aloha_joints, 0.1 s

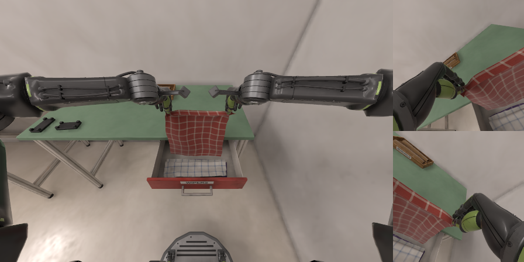R joints 114 40 -110 112 55 -66 83, 555 -135 1093, 23 1 -97, 97 -1 23, 0, tips 15 36 125, 22 50 125, 4 49 126, -13 47 121, -28 49 110. L joints 110 38 -105 110 55 -70 82, 556 118 1092, 22 0 -98, -98 0 -22, 0, tips 16 -40 125, 23 -52 126, 4 -48 125, -13 -47 122, -28 -49 109. Torso joints 447. Base. Head 0 45. Camera 105 0 1418, 70 0 -71, 0 -100 0
[1.925, 0.663, -1.824, 1.928, 0.952, -1.220, 1.433, 0.00, 0.016, -0.040, 0.125, 0.023, -0.052, 0.126, 0.004, -0.048, 0.125, -0.013, -0.047, 0.122, -0.028, -0.049, 0.109, 1.996, 0.700, -1.912, 1.948, 0.967, -1.158, 1.455, 0.00, 0.015, 0.036, 0.125, 0.022, 0.050, 0.125, 0.004, 0.049, 0.126, -0.013, 0.047, 0.121, -0.028, 0.049, 0.110, 0.447, 0.000, 0.000, 0.000, -0.001, 0.786]

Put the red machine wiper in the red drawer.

[1.912, 0.673, -1.830, 1.962, 0.926, -1.230, 1.461, 0.00, 0.019, -0.072, 0.109, 0.019, -0.033, 0.117, 0.005, -0.041, 0.120, -0.013, -0.047, 0.122, -0.027, -0.050, 0.109, 1.985, 0.709, -1.916, 1.979, 0.942, -1.168, 1.481, 0.00, 0.019, 0.068, 0.110, 0.019, 0.033, 0.117, 0.005, 0.040, 0.121, -0.013, 0.047, 0.121, -0.028, 0.049, 0.110, 0.447, 0.000, 0.000, 0.000, -0.001, 0.786]
